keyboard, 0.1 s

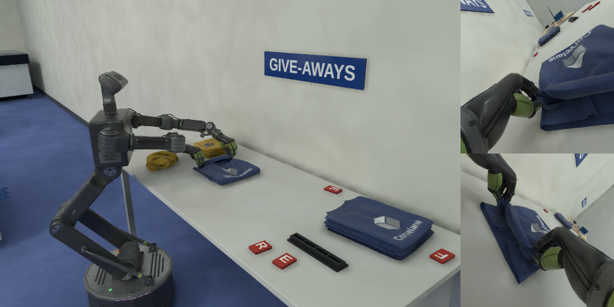R -201 784 2033, 36 93 -11, 88 -37 -29, 0, tips 17 48 121, 21 62 127, 3 56 125, -13 52 122, -27 54 109. L -26 782 2151, 28 92 -26, -70 38 60, 0, tips 16 -47 121, 22 -62 126, 4 -61 126, -12 -54 122, -27 -56 109. Base. Camera 828, -1 34 94, 100 3 0

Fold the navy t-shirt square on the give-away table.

R> a1 f1 w1 L> a1 w2
